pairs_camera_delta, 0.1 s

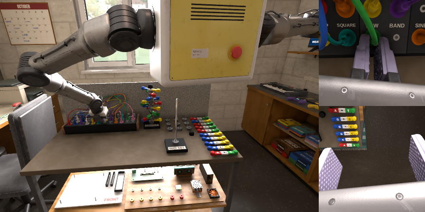R 446 -319 975, 1 93 36, 97 -10 23, 94. L -354 86 1029, 4 64 77, 100 3 -8, 10. Camera 528, -1 -93 -36

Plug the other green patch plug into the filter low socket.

R: position x=+0 y=+0 z=+0 | L: position x=+1 y=+12 z=+1 rotation rx=-1.0 ry=-0.2 rz=+0.5 grip=-10
